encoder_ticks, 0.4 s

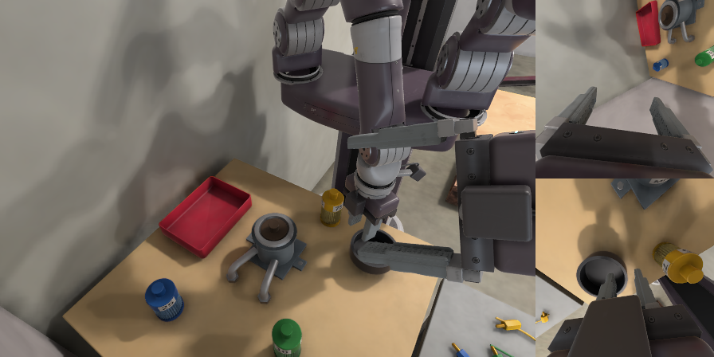R joints -48 38 18 96 0 29 78, 331 117 70, -1 -1 -100, -50 -87 1, 34. L joints 20 32 19 56 -118 -96 128, 548 158 398, 8 -91 -41, 47 40 -78, 94. Torso joints 615. Base. Camera 758 195 625, -57 -42 -71, -54 84 -5
1496,2479,2250,3136,2048,2379,2939,34,2275,2411,2262,2686,707,959,3505,94,615,0,0,2048

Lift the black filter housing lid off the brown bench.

1495,2506,2261,3124,2048,2353,2940,34,2275,2410,2262,2687,708,959,3505,94,616,0,0,2048
